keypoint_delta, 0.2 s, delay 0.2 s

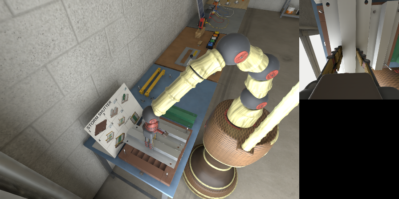R -7 873 438, 1 100 1, 48 -1 87, 49. Base. Camera 1834, -2 75 66, 100 3 0

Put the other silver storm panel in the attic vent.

R479521462503498506494500490 B500500500
